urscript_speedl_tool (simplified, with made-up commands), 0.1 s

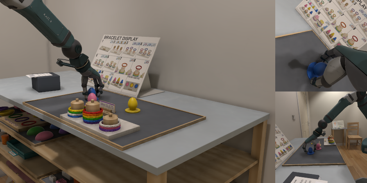R -195 307 1246, 0 100 0, 59 0 81, 48, tips 15 15 125, 24 78 125, 7 78 125. Base. Camera 1135, 0 23 97, 100 0 0

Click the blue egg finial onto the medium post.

speedl(in_tool([0.000, 0.000, 0.000, 0.00, 0.00, 0.00]), a=5)
rq_move(157)
set_thumb([0.000, 0.000, 0.000])
set_index([0.000, 0.000, 0.000])
set_middle([0.000, 0.000, 0.000])
set_base([0.000, 0.000, 0.00])
